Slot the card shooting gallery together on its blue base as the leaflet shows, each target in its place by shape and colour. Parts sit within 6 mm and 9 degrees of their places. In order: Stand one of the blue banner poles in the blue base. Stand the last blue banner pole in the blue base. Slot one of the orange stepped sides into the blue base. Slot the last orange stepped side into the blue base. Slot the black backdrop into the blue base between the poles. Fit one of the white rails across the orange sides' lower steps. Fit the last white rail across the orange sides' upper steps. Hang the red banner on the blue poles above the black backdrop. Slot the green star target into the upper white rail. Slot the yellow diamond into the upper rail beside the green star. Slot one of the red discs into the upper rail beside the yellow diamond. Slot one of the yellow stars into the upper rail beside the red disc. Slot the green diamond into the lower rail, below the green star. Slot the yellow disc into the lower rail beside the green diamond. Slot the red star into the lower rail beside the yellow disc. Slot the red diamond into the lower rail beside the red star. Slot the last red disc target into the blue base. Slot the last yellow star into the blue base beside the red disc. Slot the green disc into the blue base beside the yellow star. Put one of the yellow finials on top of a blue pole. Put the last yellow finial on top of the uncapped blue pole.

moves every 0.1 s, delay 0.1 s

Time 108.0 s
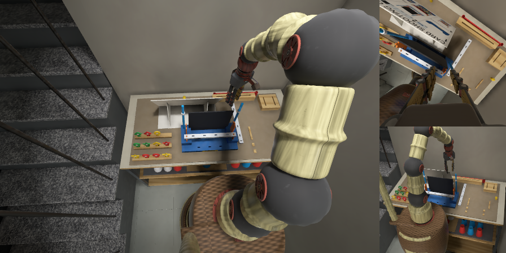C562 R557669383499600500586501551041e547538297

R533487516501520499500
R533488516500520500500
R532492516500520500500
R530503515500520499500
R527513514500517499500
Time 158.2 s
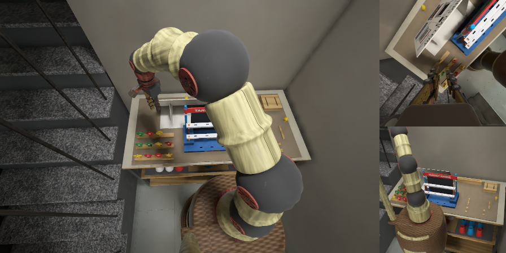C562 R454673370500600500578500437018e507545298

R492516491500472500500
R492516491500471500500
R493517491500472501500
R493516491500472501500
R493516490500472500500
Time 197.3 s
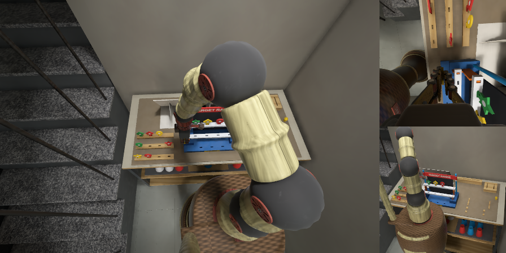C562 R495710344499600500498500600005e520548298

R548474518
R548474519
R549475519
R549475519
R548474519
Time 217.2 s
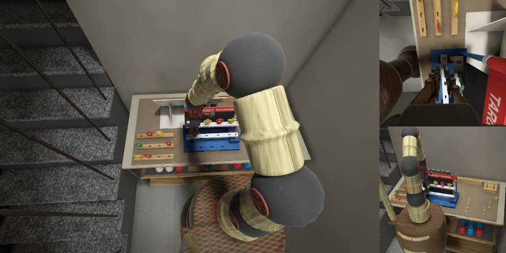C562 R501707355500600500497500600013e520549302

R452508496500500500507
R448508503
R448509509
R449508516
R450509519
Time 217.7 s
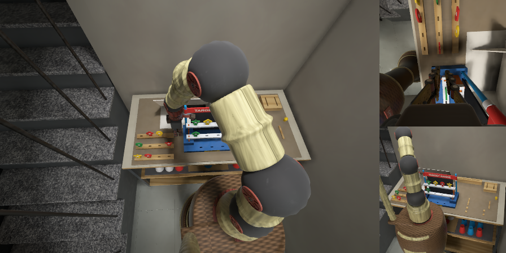C562 R476712356501600500497500600014e506556306

R451508522
R453509522
R459511520
R467514516
R480519511
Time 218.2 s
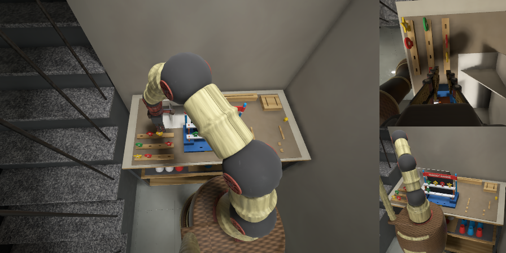C562 R454718366501600499497501600020e493568313

R489523506
R497520502
R500513500
R502505500
hold
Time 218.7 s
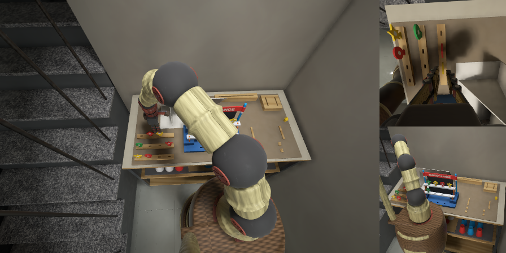C562 R449727369501600500497500600020e490575317

hold
hold
hold
R501502499
R502508500
R502516500500499500500
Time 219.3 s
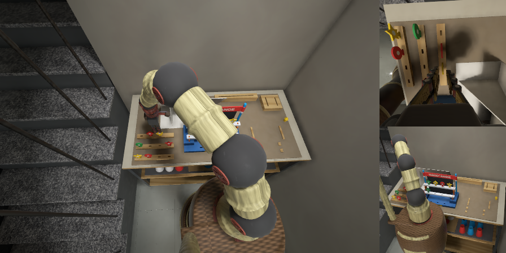C562 R449728369500600500497500600020e489576318

R502520500
R502523498
R501521499500500500480
R501516499
R501509499
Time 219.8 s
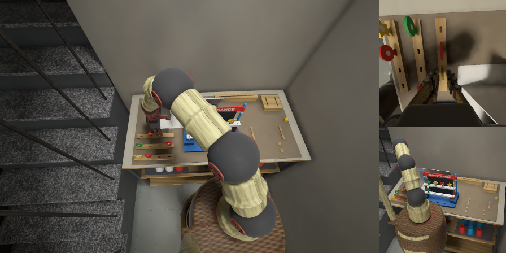C562 R449739369501600499497501600020e487584321

R502503499501500501500
hold
hold
hold
hold
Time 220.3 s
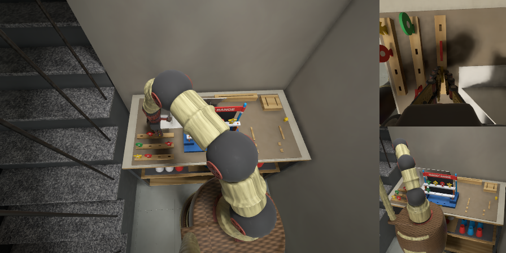C562 R450741369500600500497500600006e487585321

hold
hold
R500492499
R501485499
R502471499
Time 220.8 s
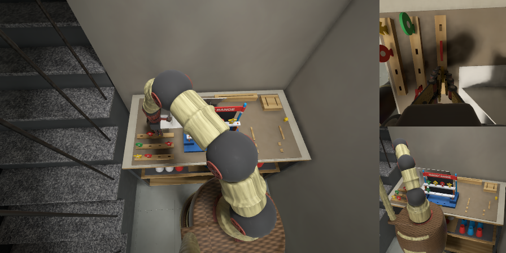C562 R450740369500600500497500600005e487583320

R504460498
R512451495
R522451490
R534456487
R543464484
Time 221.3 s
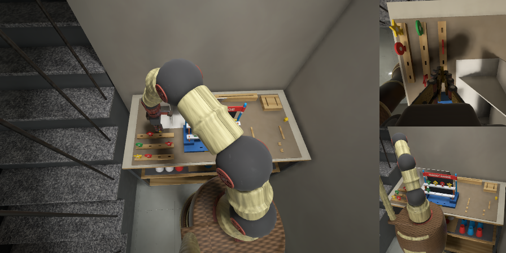C562 R455720367499600501496499600005e497565312

R550474481
R552479480
R553482480
R554481481
R554481482
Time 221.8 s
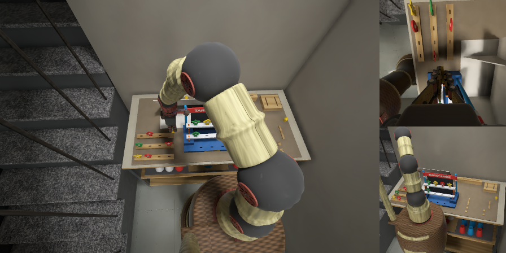C562 R479708358499600501496499600005e512551303

R555481484
R556482489499501499500
R556482494
R554483500
R550484505
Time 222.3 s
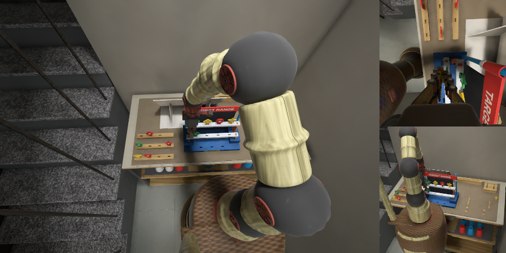C562 R505699353499600500497500600005e527543294

R542491509
R533501511
R523518510
R516532507
R510538503
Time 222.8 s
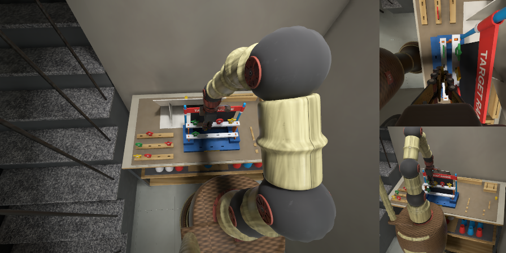C562 R522700357499600499497501600005e533545300

R505534502
R503525499
R501516499
hold
R501502498
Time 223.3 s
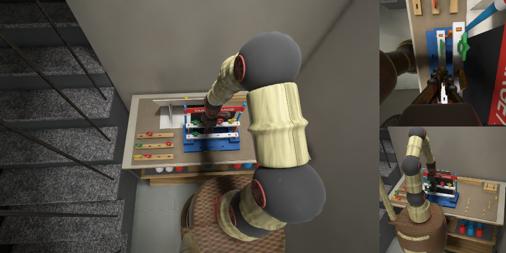C562 R524714357500600500497500600005e532552308

hold
hold
hold
hold
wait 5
R501501500
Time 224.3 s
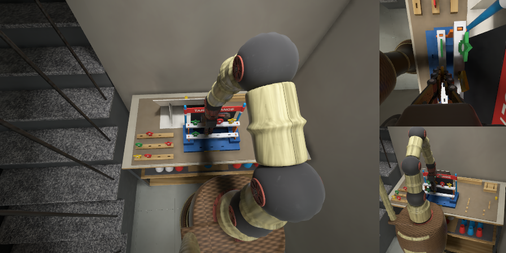C562 R524714357500600500497500600005e532552308

R501503500
R502504499
R501503499
R501504499
R501504499
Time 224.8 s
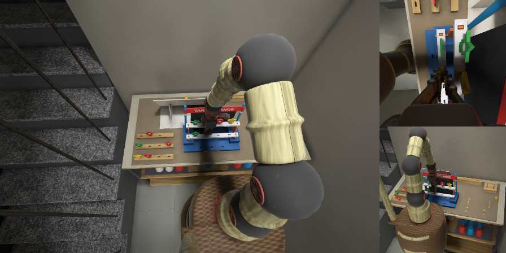C562 R524717358500600500497500600005e532554310

R501505499
R501505500
R501505500
R501504500
R501504499
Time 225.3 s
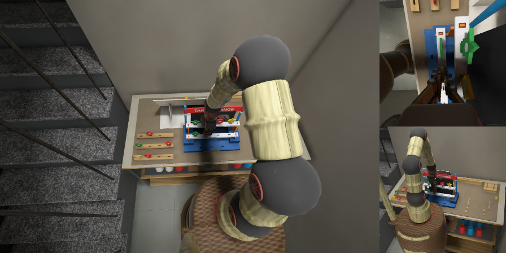C562 R524720358500600500497500600005e531556312

R501503498
hold
R501499499
hold
hold
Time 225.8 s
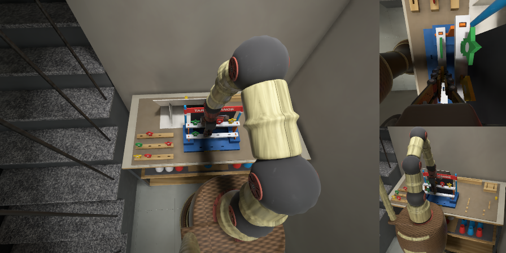C562 R524720358500600500497500600005e531556312

hold
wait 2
R501499498500500500510
R501499498500500500507
hold
hold
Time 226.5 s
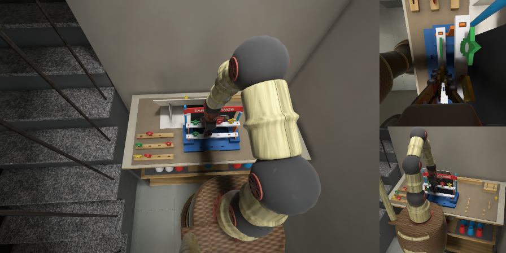C562 R524720358500600500497500600005e531556312

hold
R501498500
hold
hold
hold
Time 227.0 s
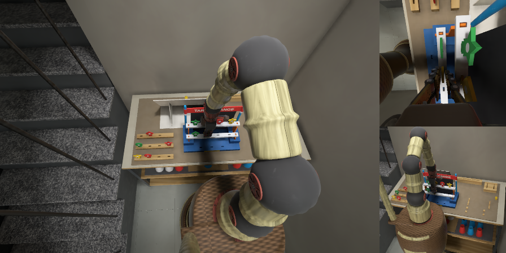C562 R524721358500600500497500600013e531556312

hold
hold
hold
hold
hold
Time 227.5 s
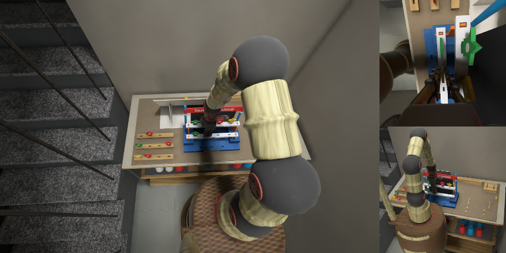C562 R524721358500600500497500600013e531556312

R501493499
R501485499
R501472499
R500463498
R494461495
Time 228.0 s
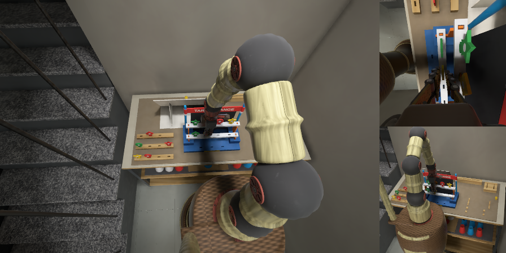C562 R524713357500600500497500600013e532550305

R487467491
R477480486
R468493482
R459503479
R452507480499500501507
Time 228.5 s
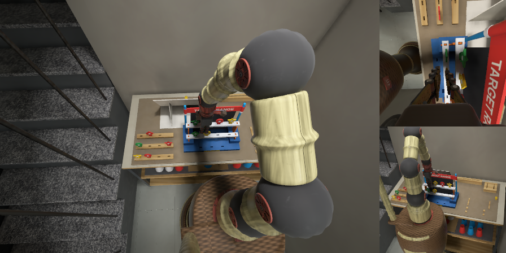C562 R513703352500600500497500600013e527545297

R448509483
R446510488500500501500
R446510494
R445509500
R447509506
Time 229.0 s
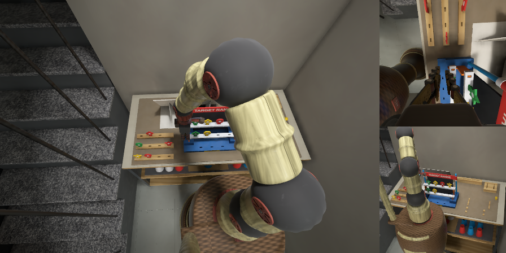C562 R486708347501600500497500600018e512550299

R451511509
R461518509
R471526508
R483531505
R492531503
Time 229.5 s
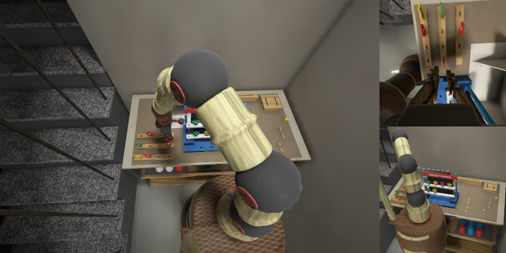C562 R466718351501600500498500600020e500561306

R498524500
R501515499501499501500
R501506499
hold
hold
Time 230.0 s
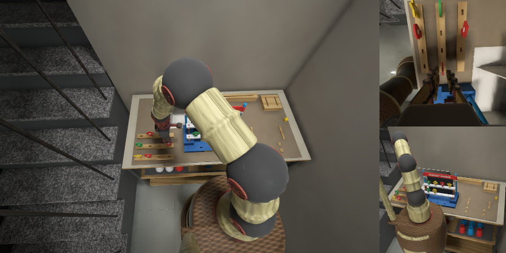C562 R465727351500600500497500600020e497566309

R501498500
hold
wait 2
R501503499
R502508499500501500500
R502516499
